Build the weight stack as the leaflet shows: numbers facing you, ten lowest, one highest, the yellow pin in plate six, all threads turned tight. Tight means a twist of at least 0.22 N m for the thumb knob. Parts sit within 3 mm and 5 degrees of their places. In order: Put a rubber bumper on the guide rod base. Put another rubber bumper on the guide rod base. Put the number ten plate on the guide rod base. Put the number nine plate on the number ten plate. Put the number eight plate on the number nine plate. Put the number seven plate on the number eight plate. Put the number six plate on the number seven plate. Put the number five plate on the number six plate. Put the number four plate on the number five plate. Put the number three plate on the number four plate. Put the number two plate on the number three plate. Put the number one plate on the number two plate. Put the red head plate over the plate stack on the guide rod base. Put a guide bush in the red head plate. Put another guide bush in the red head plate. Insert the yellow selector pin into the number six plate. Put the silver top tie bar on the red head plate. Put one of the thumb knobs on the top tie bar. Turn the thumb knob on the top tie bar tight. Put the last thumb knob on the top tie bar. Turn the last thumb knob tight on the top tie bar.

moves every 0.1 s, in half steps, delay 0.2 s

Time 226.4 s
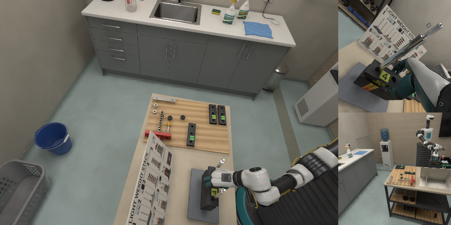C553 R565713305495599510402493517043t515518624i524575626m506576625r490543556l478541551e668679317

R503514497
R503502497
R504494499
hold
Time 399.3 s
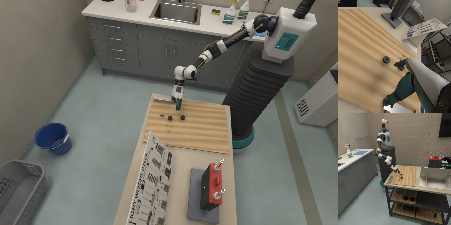C553 R531745456500600500489500401096t515488623i524605625m506606625r490540566l479539559e593686531

B493462498
B494466498
B495471498
B496478498
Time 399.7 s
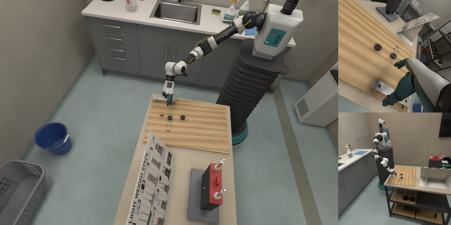C553 R516745465500600500489500401096t515488623i524605625m506606625r490540566l479539559e578687541

B497485499
B499492500
hold
hold
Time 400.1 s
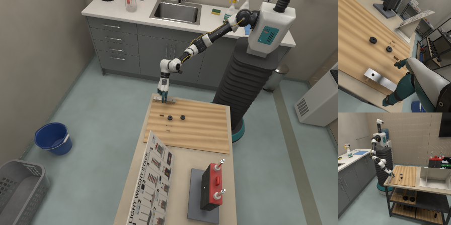C553 R509745471500600500488500401096t515488623i524605625m506606625r490540566l479539559e570687547

hold
hold
hold
hold
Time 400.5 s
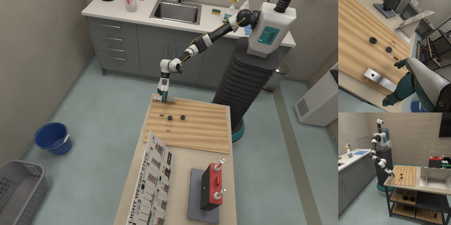C553 R509745470500600500488500401096t515488623i524605625m506606625r490540566l479539559e569687547

hold
hold
hold
hold
hold
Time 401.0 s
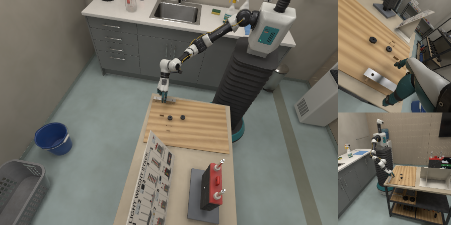C553 R509745470500600500488500401096t515488623i524605625m506606625r490540566l479539559e569687547

hold
R503496506t500515502i500490501m500490500
R503494508t500517502i500488501m500488500
Rt500515501i500488500m500488500
Rt500511500i500491499m500488500
Rt500511500i500490500m500488500
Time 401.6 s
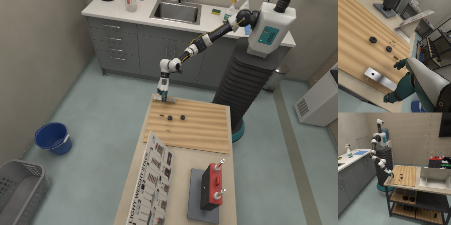C553 R509745471500600500488500401083t515499625i523596626m506598625r490540566l479539559e569686548

Rt500513500i500488500m500488500
Rt500511500i500488500m500488500
Rt500501500i500499500m500499500
Rt501509498i500496499m500495499r500500498l500500499
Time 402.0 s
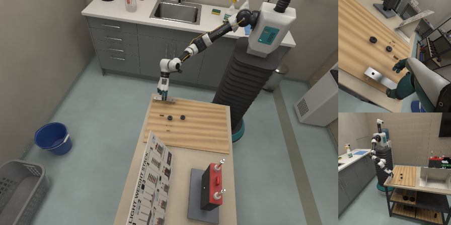C553 R509745471500600500488500401054t515514625i523583626m506583625r490540566l479539559e569686548

Rt500502500i500498500m500498500r500501500l499500500
Rt501511498i500492499m500492499r500500498l500500498
Rt500498500i500500501m500500501r500500499l500500499
R503508500t500502500i500498500m500498500r500500501l501500500
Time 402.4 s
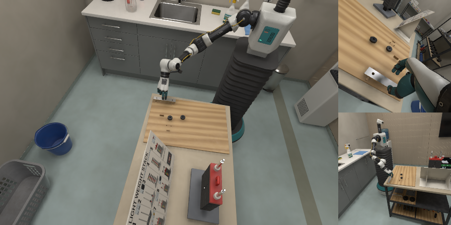C553 R509745471500600500488500401039t515522624i523576625m506576625r490540565l479539559e569686548

R501524501t499495501i500500501l500500502
R501536501i500499500
R501536501
R503532500
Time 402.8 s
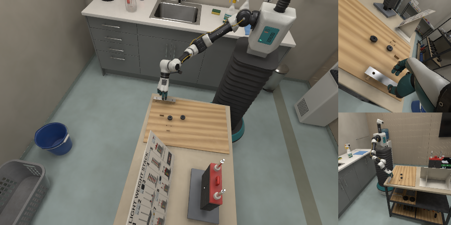C553 R509747471500600500488500401035t515523624i523573625m506574625r490540565l479539559e569687547

R503528500
R501518501
hold
R504498501
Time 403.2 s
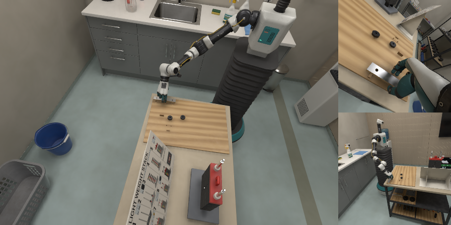C553 R508755471500600500488500401038t515521624i523573626m506573625r490540566l478539560e571689543

Rt500501500i500498500
Rt500505500i500495500m500496500
Ri500495500
Rt500505500i500494500m500496500
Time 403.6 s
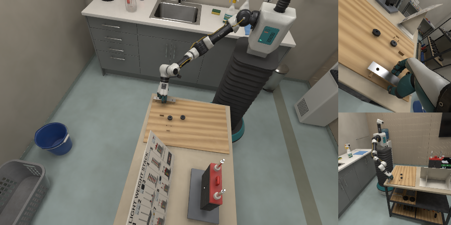C553 R508756471500600500488500401037t515521624i523573626m506573625r490540566l478539560e571689542

Rt500504500i500494500m500496500
Rt500504500i500494500m500496500
Rt500499500i500499500m500496501
Ri500500499m500498500
